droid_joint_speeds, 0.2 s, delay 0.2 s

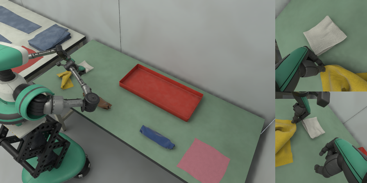R joints 67 33 -70 112 42 -80 52, 480 -9 104, -6 -2 -100, 94 35 -6, 17, tips 14 24 124, 15 69 126, 6 43 74, -10 40 66, -21 39 59. L joints 57 39 -55 87 52 -81 33, 542 188 23, -36 1 -93, -93 8 36, 0, tips 14 -45 125, 16 -57 127, 6 -45 63, -10 -43 56, -22 -42 51. Torso joints 254. Base. Camera -218 -1026 1274, 55 36 -76, 58 -82 3

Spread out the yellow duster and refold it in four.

[-0.04, 0.02, -0.06, 0.24, -0.11, 0.12, -0.12, 0.82, 0.000, 0.000, 0.000, 0.000, 0.000, 0.000, 0.000, 0.000, 0.000, 0.000, 0.000, 0.000, 0.000, 0.000, 0.000, 0.00, 0.00, 0.00, 0.00, 0.00, 0.00, 0.00, 1.00, 0.000, 0.000, 0.000, 0.000, 0.000, 0.000, 0.000, 0.000, 0.000, 0.000, 0.000, 0.000, 0.000, 0.000, 0.000, 0.000, 0.000, 0.000, 0.00]
